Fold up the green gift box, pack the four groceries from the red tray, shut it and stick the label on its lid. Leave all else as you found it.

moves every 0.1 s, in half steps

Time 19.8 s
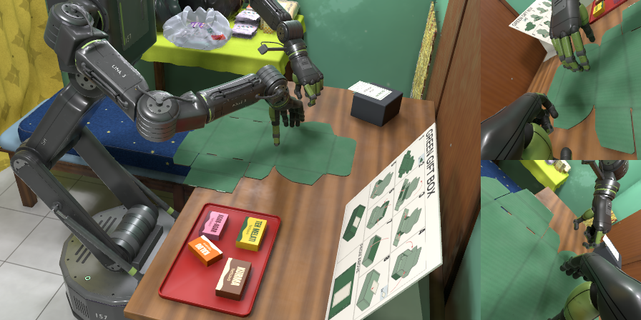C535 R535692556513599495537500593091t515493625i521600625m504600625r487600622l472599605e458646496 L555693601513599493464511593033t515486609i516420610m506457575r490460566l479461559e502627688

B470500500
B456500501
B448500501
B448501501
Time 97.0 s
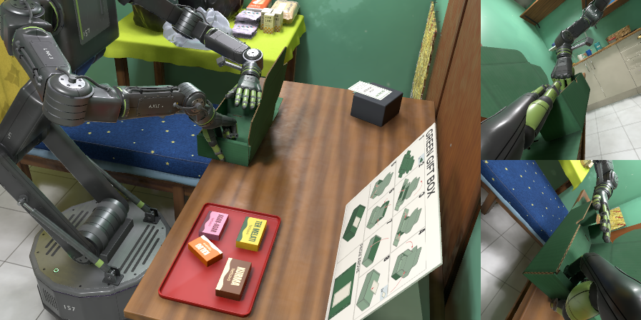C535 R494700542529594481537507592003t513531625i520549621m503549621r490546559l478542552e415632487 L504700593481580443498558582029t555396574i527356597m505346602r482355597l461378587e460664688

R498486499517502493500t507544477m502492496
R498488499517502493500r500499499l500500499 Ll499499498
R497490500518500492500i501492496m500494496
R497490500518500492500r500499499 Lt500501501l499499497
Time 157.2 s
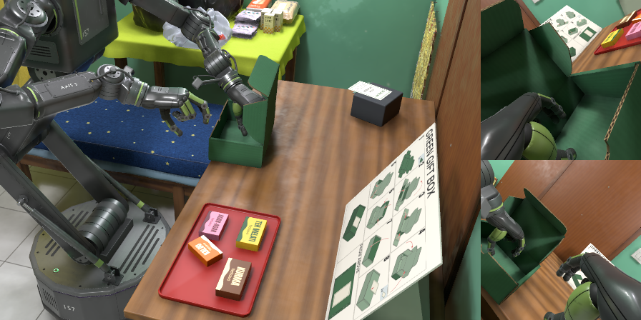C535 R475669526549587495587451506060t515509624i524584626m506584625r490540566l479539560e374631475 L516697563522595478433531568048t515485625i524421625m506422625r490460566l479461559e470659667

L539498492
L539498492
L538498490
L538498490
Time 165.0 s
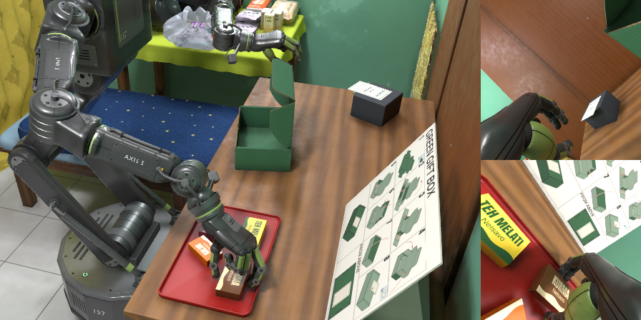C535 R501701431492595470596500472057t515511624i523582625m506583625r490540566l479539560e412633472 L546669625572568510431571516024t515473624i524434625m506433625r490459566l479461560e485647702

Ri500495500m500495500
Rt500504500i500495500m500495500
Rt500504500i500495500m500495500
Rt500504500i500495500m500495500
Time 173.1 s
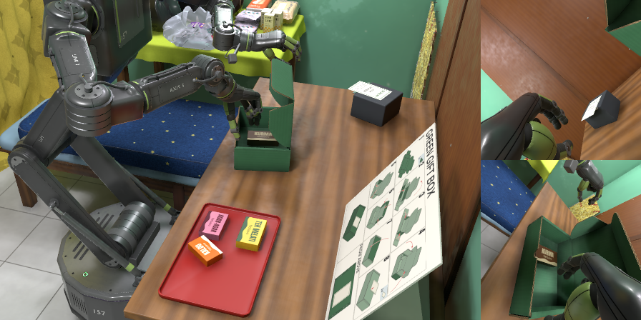C535 R508678537526595483556499583068t515505624i524588625m507588626r490540566l479539559e429631476 L546669625572568509431571516024t515473624i524434625m506433625r490459566l479461560e485647702

R492494427499538502500
R494496425499538502500
R494496425500538500500
R494494425500538500500
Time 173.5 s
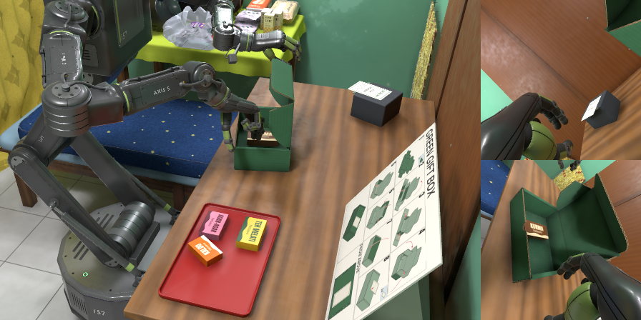C535 R507678520520595477578500563068t515505624i524588625m507588626r490540566l479539559e419629473 L546669625572568509431571516024t515473624i524434625m506433625r490459566l479461560e485647702

R495494424498538499500
R498498426498538499500
R504498426499538502500
R508498424499538502500
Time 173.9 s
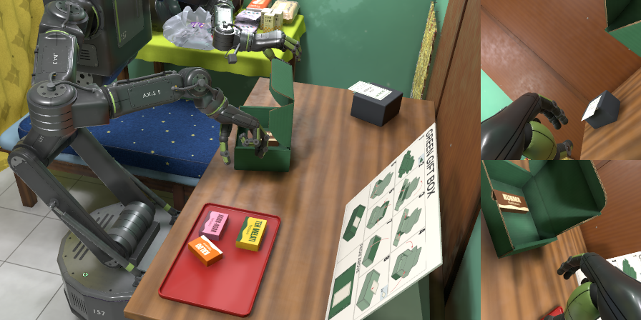C535 R507677503512595472592500538068t515505624i524588625m507588626r490540566l479539559e413628471 L546669625572568509431571516024t515473624i524434625m506433625r490459566l479461560e485647702

R509498426498538499500
R509500426498540499500e498494499
R508500427500538500500
R509500426499538502500
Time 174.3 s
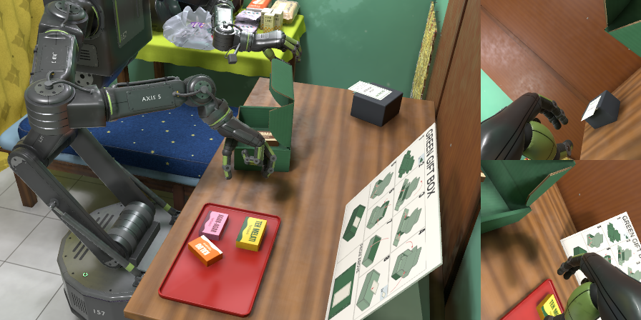C535 R509678486503595470600500509068t515505624i524588625m507588626r490540566l479539559e412627471 L546669625572568509431571516024t515473624i524434625m506433625r490459566l479461560e485647702

R511504427497538500500
R511508427498538499500
R509508426498538499500
R509508426498538499500
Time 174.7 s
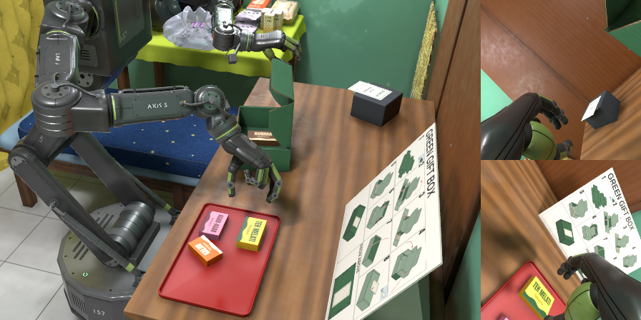C535 R511680470494595470598500480068t515505624i524588625m507588626r490540566l479539559e415628472 L546669625572568509431571516024t515473624i524434625m506433625r490459566l479461560e485647702

R506506444498530499500
R501502474
hold
R499496502499500502500
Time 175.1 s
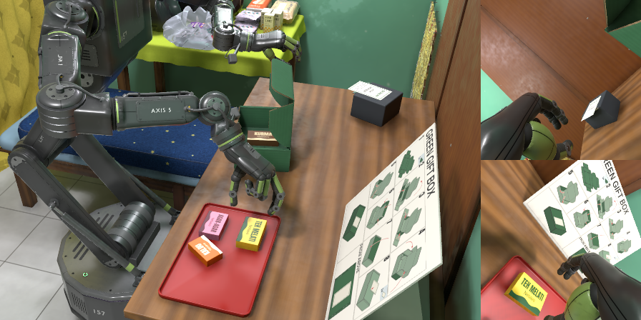C535 R511681464491595471596500471068t515505624i524588625m507588626r490540566l479539559e417629472 L546669625572568510431571516024t515473624i524434625m506433625r490459566l479461560e485647702

hold
R499498502500500500500
hold
R497502503
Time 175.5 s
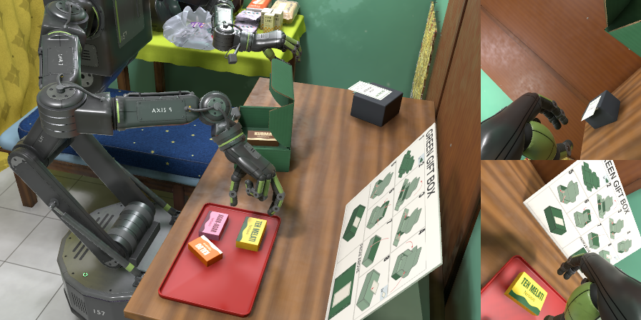C535 R511681464491595471596500471068t515505624i524588625m507588626r490540566l479539559e417629472 L546669625572568510431571516024t515473624i524434625m506433625r490459566l479461560e485647702

R499530504
R500562506500498500500
R502572504500496500500e508520507
R500564503
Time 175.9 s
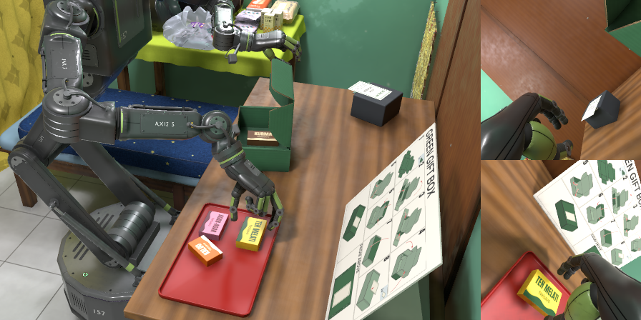C535 R512694465491595470596500472068t515505624i524588625m507588626r490540566l479539559e418633473 L546669625572568510431571516024t515473624i524434625m506433625r490459566l479461560e485647702

R497550503
R497536503
R499516502
hold
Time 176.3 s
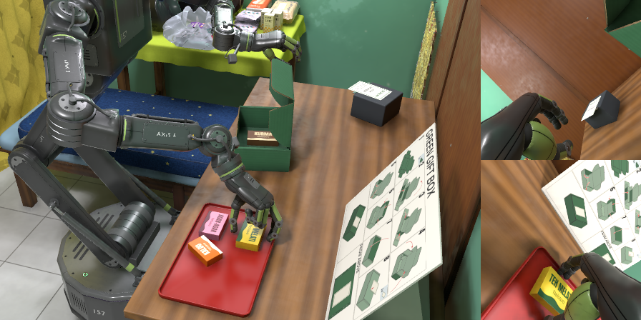C535 R512701465491595470596500472068t515505624i524588625m507588626r490540566l479539559e419636474 L546669625572568509431571516024t515473624i524434625m506433625r490459566l479461560e485647702

hold
Rt500505500i500495500m500495500
hold
Rt500505500i500495500m500495500
Rt500504500i500495500m500495500
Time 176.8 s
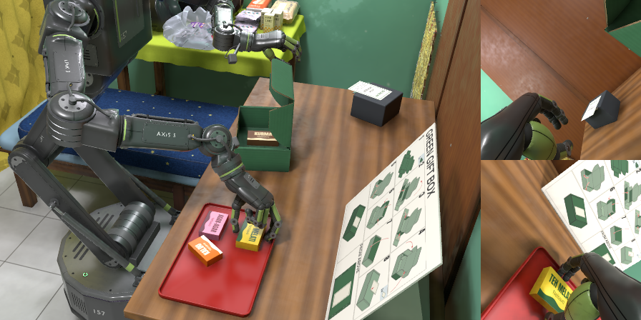C535 R512701465491595470596500472058t515510624i524583625m507583626r490540566l479539559e419636474 L546669625572568510431571516024t515473624i524434625m506433625r490459566l479461560e485647702

Rt500504500i500495500m500495500
Rt500504500i500495500m500495500
Rt500504500i500495500m500494500
Rt500504500i500495500m500494500
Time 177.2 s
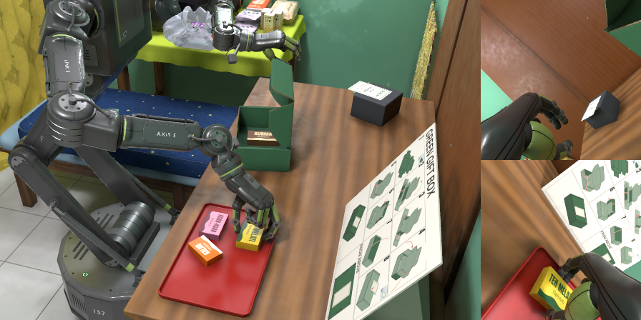C535 R512701465491595470596500472048t515514624i524577626m507577626r490540566l479539559e419636474 L546669625572568510431571516024t515473624i524434625m506433625r490459566l479461560e485647702

Rt500499500i500495500m500494500
Rt500504500i500499500m500499499
Rt501510499i500498500m500498499r500500498l500501498
Rt501516498i499497499m499497498r500500497l501500497
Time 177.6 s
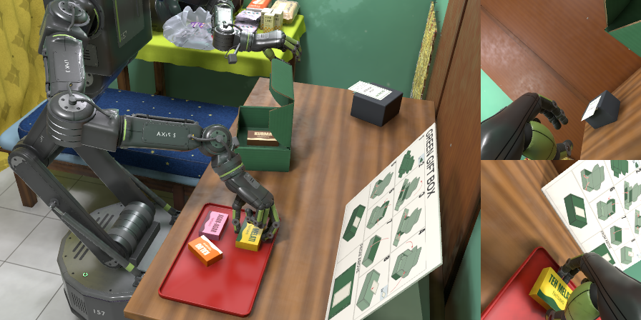C535 R512701465491595470596500472046t515515624i524576626m507576625r490540565l478539558e419636474 L546669625572568510431571516024t515473624i524434625m506433625r490459566l479461560e485647702

Ri499495499m499495498l501501497
Rt501514498i499492499m500492498r500500497l501501497
Rr500500497
Rr500500497l500500498
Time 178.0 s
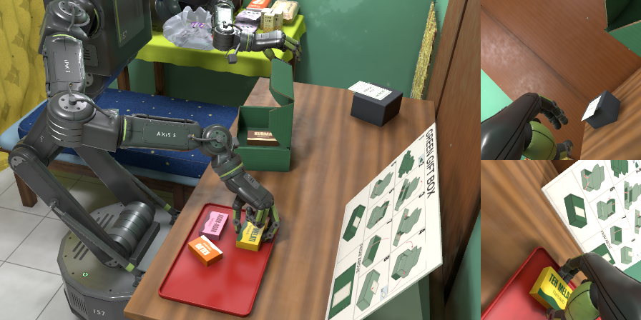C535 R512701465491595470596500472045t515516624i524576626m507575625r490540561l479540555e419636474 L546669625572568510431571516024t515473624i524434625m506433625r490459566l479461560e485647702

Rr500500497l500500498
hold
Rr500501497l500501498
hold
R500498503
Rr499501498l500501499
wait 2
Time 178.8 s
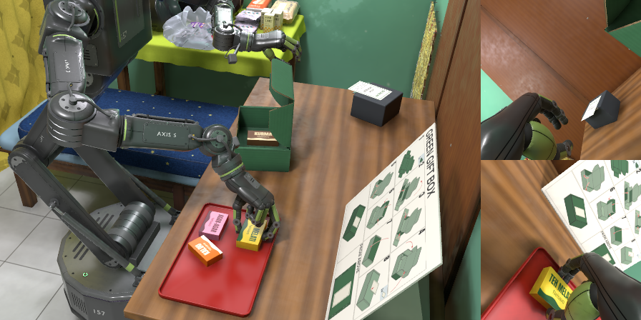C535 R512701465491595470596500472045t515516624i524575626m507575625r490541557l478541552e419636474 L546669625572568510431571516024t515473624i524433625m506433625r490459566l479461560e485647702

R495454512t500514498r500502499
R493414523500496500500
R492410530500488500500
R491430540500480500500
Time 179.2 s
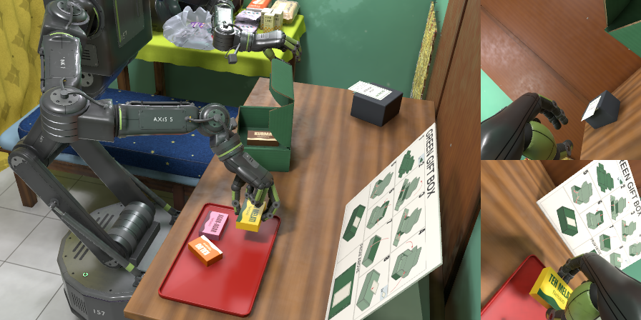C535 R511687469493595470597500476045t515516624i524575626m507575625r490543556l478542551e417631473 L546669625572568509431571516024t515473624i524434625m506433625r490459566l479461560e485647702

R490452547500474500500
R492466554500466500500
R492474554500464500500
R491478556500464500500
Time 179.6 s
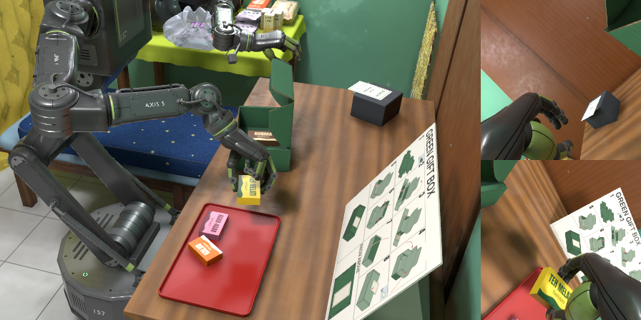C535 R510680479499595469600500497045t515516624i524575626m507575625r490543556l478542551e413628471 L546669625572568510431571516024t515473624i524434625m506433625r490459566l479461560e485647702

R490484557502462501500e488486495
R487490560502462501500
R488494562501464498500
R490496560501464498500
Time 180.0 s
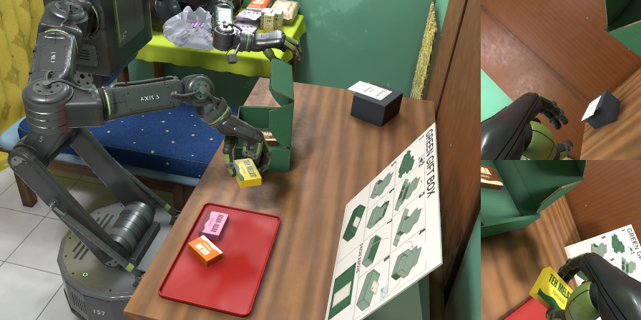C535 R508677493509595470596500528045t515516624i524575626m507575625r490543556l478542551e411627471 L546669625572568509431571516024t515473624i524434625m506433625r490459566l479461560e485647702

R487498560502462501500
R487498560502464501500
R490496560500464500500
R491496562500462500500
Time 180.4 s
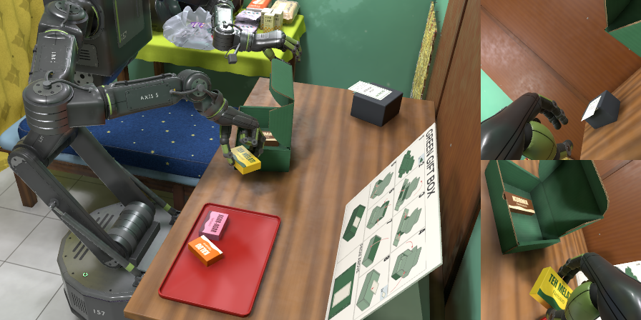C535 R506677505516595473586500550045t515516624i524575626m507575625r490543556l478542551e412627471 L546669625572568509431571516024t515473624i524434625m506433625r490459566l479461560e485647702

R494496561500462500500
R497498561502464501500
R501498559502464501500
R501498559501462498500
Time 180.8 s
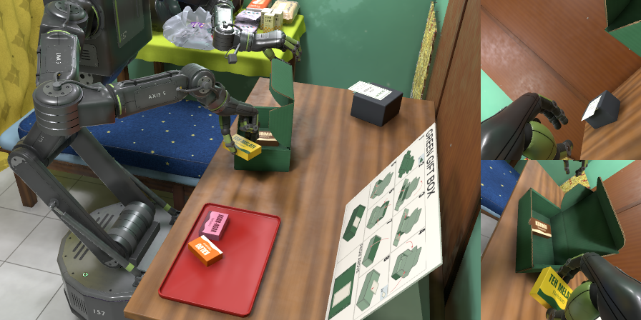C535 R506677520523595479566500575045t515516624i524575626m507575625r490543556l478542551e417628472 L546669625572568510431571516024t515473624i524434625m506433625r490459566l479461560e485647702

R501498559501462498500e530502508
R501498559500464500500e538504512
R503498561500464500500e539506513
R503500561500462500500
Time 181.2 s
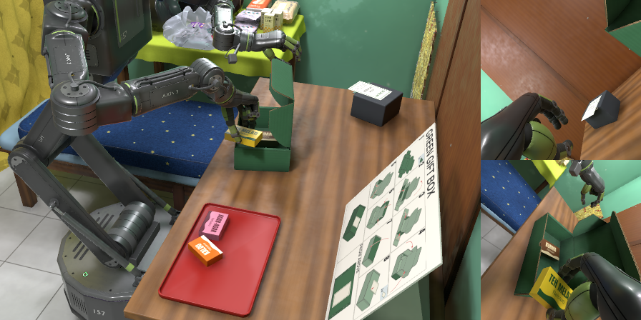C535 R507677533528595487542500591045t515516624i524575626m507575625r490543556l478542551e424629474 L546669625572568510431571516024t515473624i524434625m506433625r490459566l479461560e485647702

R505500558500464500500
R511500555502464501500
R528508543502466501500
R545520531500472500500
